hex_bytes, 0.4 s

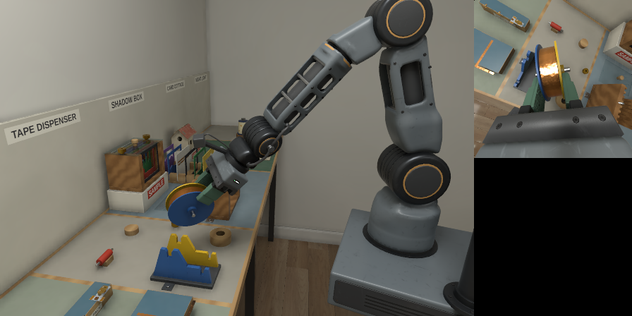R -79 319 677, -71 71 0, -33 -34 88, 32. Base. Camera 1361, 0 33 94, 100 0 0

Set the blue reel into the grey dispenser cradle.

966727900795685CA2B40800800800
